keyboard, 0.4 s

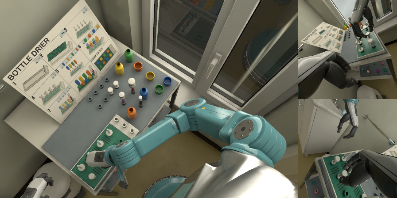R -170 965 113, -2 100 -1, -99 -1 12, 26, tips 15 25 125, 22 66 126, 4 66 126. L -348 952 20, 0 100 0, -11 0 -99, 30, tips 15 -24 125, 21 -69 126, 4 -69 125. Base. Camera 1035, 1 93 36, 100 -1 0

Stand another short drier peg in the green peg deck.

R> d1 r44 w32 e2 z8 thumb 0 1 0 index 0 -1 0
